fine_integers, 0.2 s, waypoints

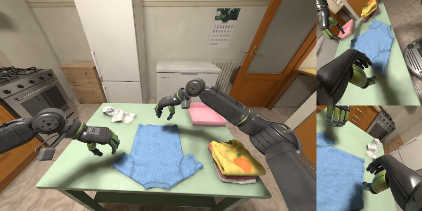R 527 -17 939, 5 9 -100, 32 94 10, 35, tips 15 22 124, 21 71 125, 4 72 125, -12 72 122, -28 74 109. L 349 223 897, 0 0 -100, -32 95 0, 35, tips 15 -22 124, 21 -71 125, 4 -72 125, -13 -72 121, -27 -74 109. Base. Camera 110 3 1310, 81 2 -58, 2 -100 0
52698,-1700,93924,5038,30659,1434,3468,1501,2189,12428,2077,7136,12526,420,7178,12476,-1243,7178,12154,-2773,7383,10914,34870,22332,89691,5073,-30988,-6,3456,1521,-2186,12431,2121,-7126,12540,417,-7157,12533,-1279,-7214,12125,-2744,-7389,10899,0,0,0

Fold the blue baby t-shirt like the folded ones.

54627,5552,91503,4245,30801,1291,3488,1518,2164,12413,2069,7199,12503,418,7269,12480,-1327,7265,12263,-2747,7327,10898,34520,21787,88887,4037,-31123,4,3481,1520,-2159,12412,2096,-7184,12513,460,-7141,12590,-1277,-7219,12122,-2705,-7384,10885,14,-24,3
